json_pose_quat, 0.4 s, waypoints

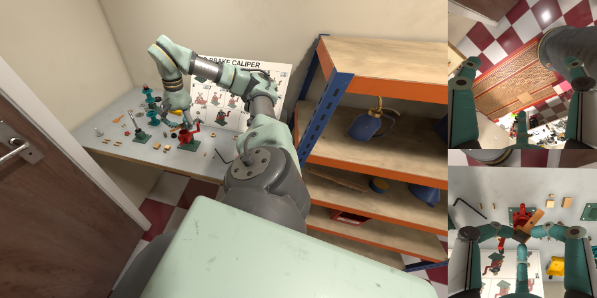R 376 -485 119, 0 0 -100, 92 -40 0, 30, tips 0 -24 132, 20 11 132, -19 10 132. L 327 356 243, 0 0 -100, 0 -100 0, 142, tips 0 82 147, 71 -41 147, -71 -41 147. Base. Head -68 46. Camera 53 -90 505, 26 -64 -73, -93 -37 0
{"right": {"position": [0.376, -0.485, 0.119], "rotation": [0.001, 0.836, 0.549, 0.001], "gripper": 0.030, "thumb": [0.000, -0.024, 0.132], "index": [0.020, 0.011, 0.132], "middle": [-0.019, 0.010, 0.132]}, "left": {"position": [0.327, 0.356, 0.243], "rotation": [0.002, -1.000, 0.000, -0.001], "gripper": 0.142, "thumb": [0.000, 0.082, 0.147], "index": [0.071, -0.041, 0.147], "middle": [-0.071, -0.041, 0.147]}, "base": [0.000, 0.000, 0.000], "head": [-1.192, 0.800]}

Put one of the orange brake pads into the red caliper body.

{"right": {"position": [0.377, -0.486, 0.113], "gripper": 0.014, "thumb": [0.000, -0.021, 0.131], "index": [0.015, 0.009, 0.129], "middle": [-0.014, 0.008, 0.129]}, "head": [-1.190, 0.800]}
